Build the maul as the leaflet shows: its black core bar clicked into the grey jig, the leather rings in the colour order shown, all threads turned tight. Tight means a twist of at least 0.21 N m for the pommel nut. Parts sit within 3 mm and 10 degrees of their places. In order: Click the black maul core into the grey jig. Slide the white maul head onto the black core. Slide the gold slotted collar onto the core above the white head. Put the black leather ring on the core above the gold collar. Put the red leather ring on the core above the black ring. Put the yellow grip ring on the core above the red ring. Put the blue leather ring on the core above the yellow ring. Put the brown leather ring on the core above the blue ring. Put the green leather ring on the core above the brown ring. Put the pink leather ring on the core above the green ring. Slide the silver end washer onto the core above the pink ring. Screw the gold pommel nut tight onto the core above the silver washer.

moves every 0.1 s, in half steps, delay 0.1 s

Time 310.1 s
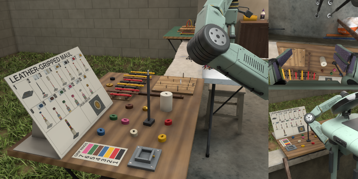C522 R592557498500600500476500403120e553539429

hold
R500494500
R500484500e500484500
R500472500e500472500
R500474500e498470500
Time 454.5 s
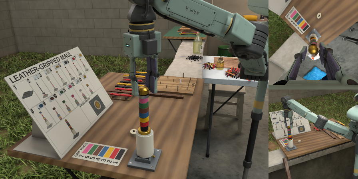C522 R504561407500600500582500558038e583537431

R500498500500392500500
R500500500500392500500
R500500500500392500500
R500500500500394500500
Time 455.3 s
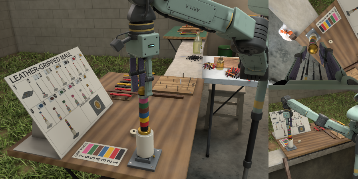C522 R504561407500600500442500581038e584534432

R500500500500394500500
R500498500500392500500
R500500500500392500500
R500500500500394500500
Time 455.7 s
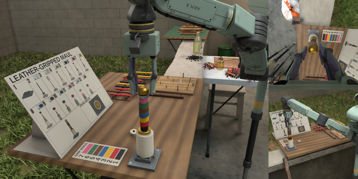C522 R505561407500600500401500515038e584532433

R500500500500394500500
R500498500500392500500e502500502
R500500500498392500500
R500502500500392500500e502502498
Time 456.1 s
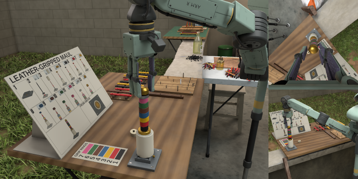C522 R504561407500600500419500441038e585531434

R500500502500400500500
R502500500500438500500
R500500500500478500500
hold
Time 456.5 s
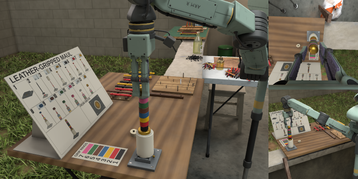C522 R505561407500600500473500404038e585530434

R500500500500500500479
hold
hold
hold
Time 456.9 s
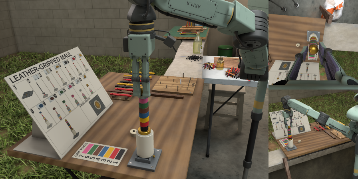C522 R505561407500600500475500403032e585530434

hold
hold
hold
hold
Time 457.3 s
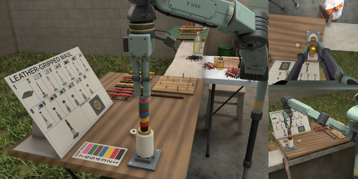C522 R505561407500600500475500403027e585530434

hold
hold
R500500500500544500500
R500500500500588500500
R500500500500608500500
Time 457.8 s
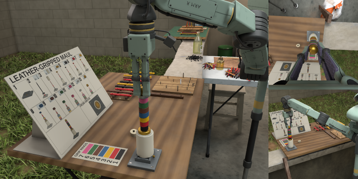C522 R505561407500600500464500407027e585531434

R500500500500608500500
R500500500500608500500
R500500500500610500500
R500500500500608500500
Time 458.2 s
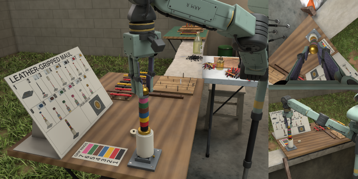C522 R505561407500600500408500460027e585533433

R500500500500606500500
R500500500500608500500
R500500500500610500500
R500500500500608498500
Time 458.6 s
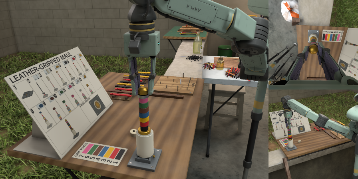C522 R505561407500600500407500537027e584535432

R500500500500606498500
R500500500500608500500
R500500500500610500500
R500500500500608500500
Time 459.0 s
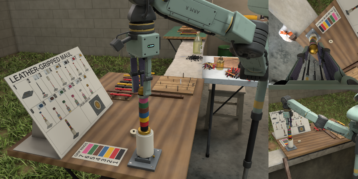C522 R504561407500600500461500592027e584536431

R500500502500608500500
R500500500500606500500
R500500500500608500500
R500500500500608500500
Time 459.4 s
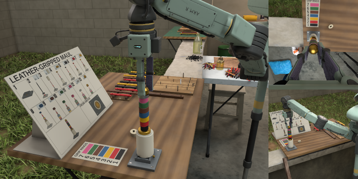C522 R504561407500600500538500592027e583538430

R500500500500606500500
R500500500500608500500
R500500500500608500500
R500500500500608500500
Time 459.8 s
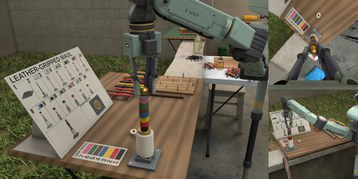C522 R504561407500600500593500538027e583539430

R500500500500608500500
R500500500500608500500
R500500500500608500500
R500500500500606500500e504496501
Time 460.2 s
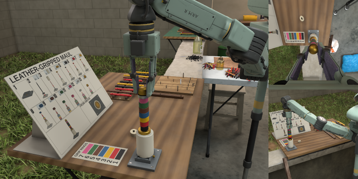C522 R504561407500600500591500459027e582540430

R500500500500602500500
R500500500500562500500
R500500500500522500500
hold
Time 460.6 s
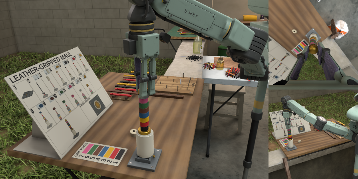C522 R504561407500600500548500412027e582540430

hold
R500500500500500500511
hold
hold
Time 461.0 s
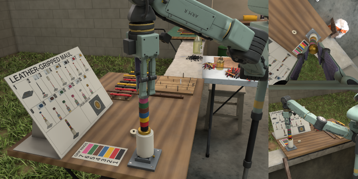C522 R505561407500600500546500411028e582540429

hold
R500500500500492500500
R500500500500456500500
R500500500500416500500
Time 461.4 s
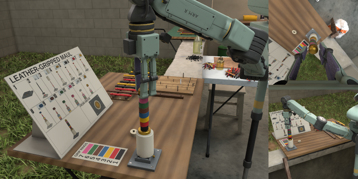C522 R505561407500600500548500412038e582540429

R500500500500396500500
R500500500500392500500
R500500500500392500500
R500500500500394500500
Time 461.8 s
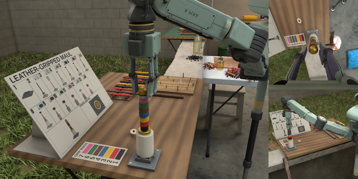C522 R504561407500600500593500463038e583539430

R500500500500392500500
R500500500500390500500
R500500500500392500500
R500500500498392500500
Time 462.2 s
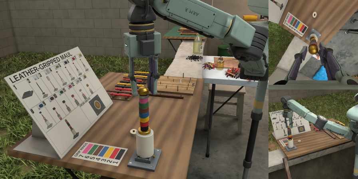C522 R504561407500600500592500540038e583538430

R500500500500392500500
R500498500500394500500
R500500498500392500500
R500500500500394502500e507484505
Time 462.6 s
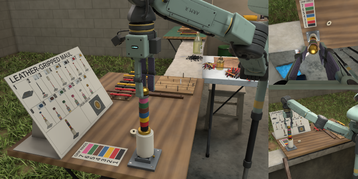C522 R505561407500600500535500594038e583537431

R500500500500392500500
R502498500500390500500
R500500500500394500500
R500500500500392500500
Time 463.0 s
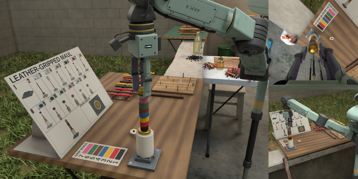C522 R505561407500600500458500591038e584534432

R500500500500392500500
R500500500500390500500
R500500500500392500500
R500500500500392500500
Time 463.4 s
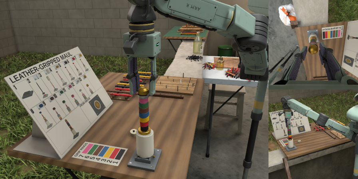C522 R505561407500600500406500533038e585532433

R500500500500394500500
R500500500500394500500e502498502
R500500500500392500500
R500500500500392500500e500502498
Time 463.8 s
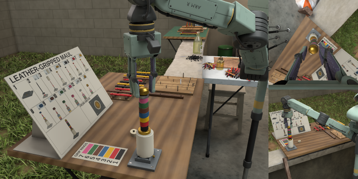C522 R504561407500600500410500456038e585531434

R500498500500392500500
R500500500500398500500e500502498
R500500500500438500500
R500502500500476500500
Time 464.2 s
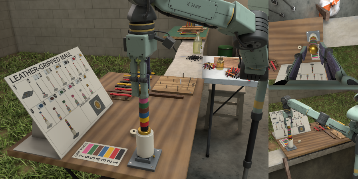C522 R504561407500600500467500406038e585531434

hold
R500500500500500500479
hold
hold
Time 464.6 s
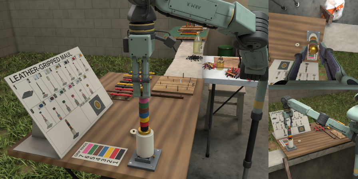C522 R505561407500600500477500403038e585531434

hold
hold
hold
hold
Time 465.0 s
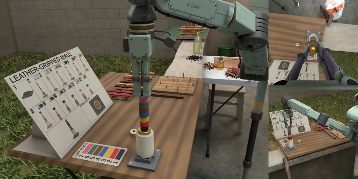C522 R504561407500600500477500403027e585531434

hold
hold
hold
R500500500500546500500
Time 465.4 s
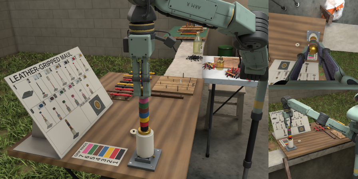C522 R504561407500600500477500403027e585531434

R500500500500590500500
R500500500500608500500
R500500500500606500500
R500500500500608500500
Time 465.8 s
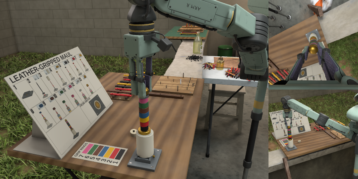C522 R504561407500600500425500434027e585532433

R500500500500606500500
R500500500500606500500
R500500500500610500500
R500500500500610500500
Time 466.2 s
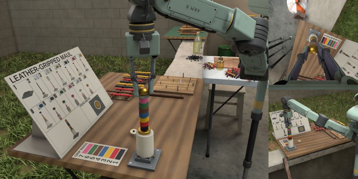C522 R504561407500600500400500507027e584534432

R500500500500608500500
R500500500500608500500
R500500500500606500500
R500500500500608500500
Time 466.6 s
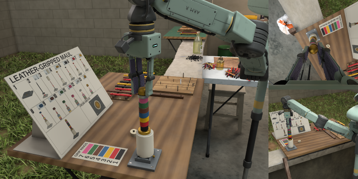C522 R505561407500600500435500576027e584536431

R500500500500610500500
R500500502500610500500
R500500502500608500500
R500500500500608500500
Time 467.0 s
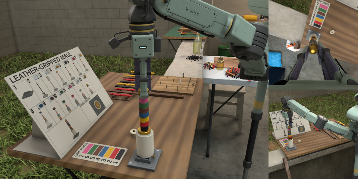C522 R505561407500600500509500600027e583538430

R500500500500608500500
R500500500500606500500
R500500500500606500500
R500500500500610500500
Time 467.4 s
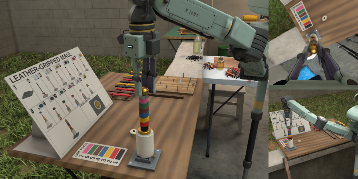C522 R505562407500600500578500563027e583539430

R500500500500608500500
R500500502500608500500
R500500500500608500500
R500500500500610500500
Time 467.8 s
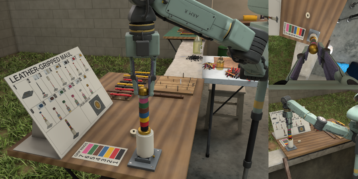C522 R505562407500600500599500489027e582540429

R500500500500610500500e500496502
R500500502500608500500
R500500500500600500500
R500500500500564500500
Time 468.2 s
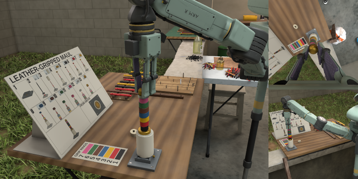C522 R505562407500600500562500421027e582540429

R500500500500524500500
hold
hold
R500500500500500500511
hold
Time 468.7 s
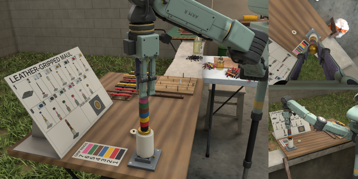C522 R504562407500600500546500411027e582541429

hold
hold
R500500500500492500500
R500500500500456500500
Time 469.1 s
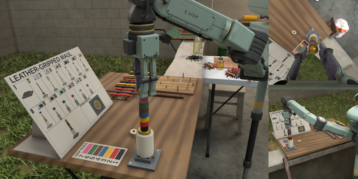C522 R504562407500600500545500411038e582541429

R500500500500416500500
R500500500500396500500
R500500500500392500500
R500500500500392500500
